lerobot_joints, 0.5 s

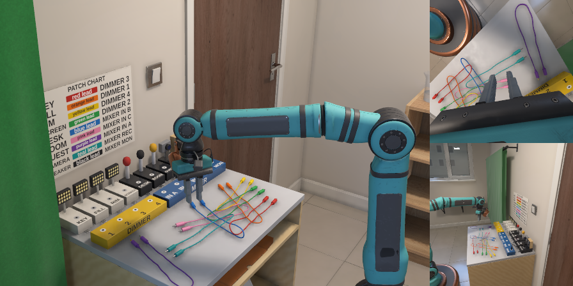R joints -49 0 97 5 87 53, 430 454 169, -12 1 -99, 8 100 0, 23. Camera -710 1126 949, 76 -50 -41, -54 -84 2
{"j1.pos": -48.8, "j2.pos": 0.2, "j3.pos": 96.7, "j4.pos": 5.4, "j5.pos": 86.9, "j6.pos": 52.7, "grip.pos": 21}

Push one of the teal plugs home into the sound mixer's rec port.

{"j1.pos": -47.6, "j2.pos": 1.3, "j3.pos": 99.2, "j4.pos": 14.3, "j5.pos": 83.0, "j6.pos": 73.9, "grip.pos": 21}
